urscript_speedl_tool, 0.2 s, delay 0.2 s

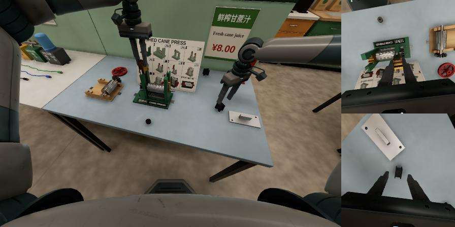R 296 452 441, 0 100 0, -89 0 -45, 63. L -146 305 557, 0 100 0, -97 0 26, 27. Base. Head 0 52. Camera 1378, 0 80 61, 100 0 0

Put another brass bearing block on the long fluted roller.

speedl(in_tool([0.000, 0.000, 0.000, 0.00, 0.00, 0.00]), a=5) # right
rq_move(130) # right
speedl(in_tool([-0.001, 0.004, 0.002, 0.00, 0.00, 0.00]), a=5) # left
rq_move(222) # left
set_base([0.000, 0.000, 0.00])
set_head([0.00, 0.00])
